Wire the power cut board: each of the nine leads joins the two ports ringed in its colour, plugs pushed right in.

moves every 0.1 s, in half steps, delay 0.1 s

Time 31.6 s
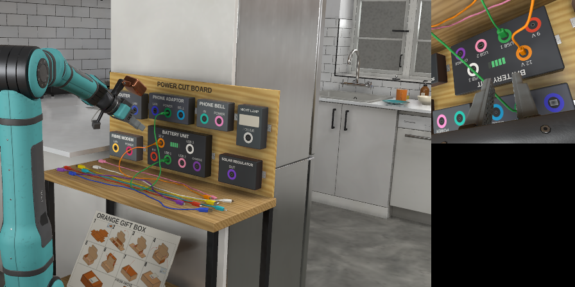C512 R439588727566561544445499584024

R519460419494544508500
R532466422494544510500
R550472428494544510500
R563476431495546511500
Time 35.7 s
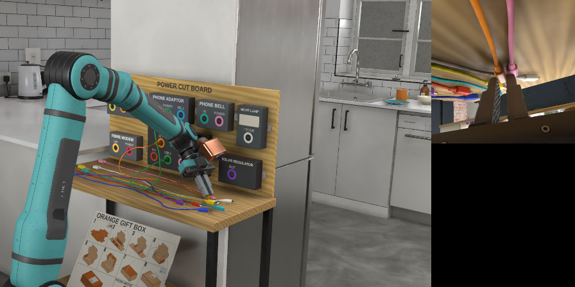C512 R501635681542570443581499558010

R496490498
R493470501498496504500
R491436507499490502500
R488406508500482500500
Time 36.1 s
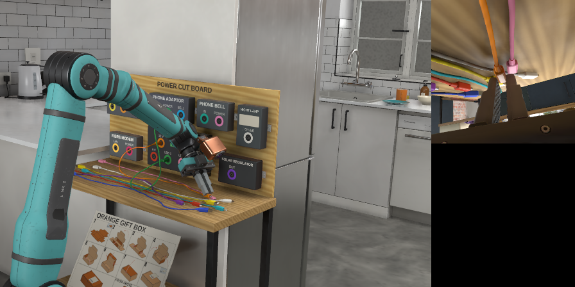C512 R500631682542571443580501560010

R488386508501472498500
R486380507501466498500
R483380510501460498500
R472388514499458497500
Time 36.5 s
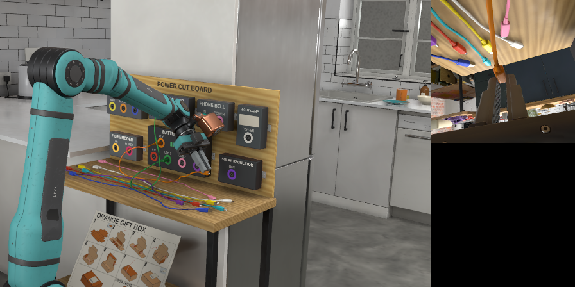C512 R498610684553571453567500575010

R455402520498456499500
R434418529500456500500
R415434538502458501500
R402448544502460501500
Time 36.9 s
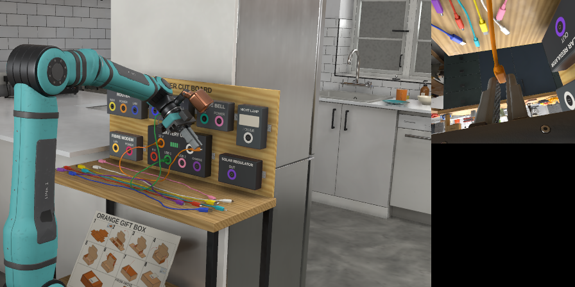C512 R487594689564570469543500590010

R394460547502462501500
R392470546501464503500
R389478547501466503500
R389484549501466503500
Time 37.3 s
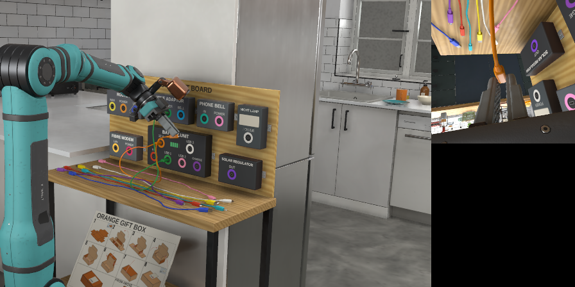C512 R467587698569570485521500598010

R388488551501468503500
R388490551503468503500
R390492556500468504500
R394492562500468504500
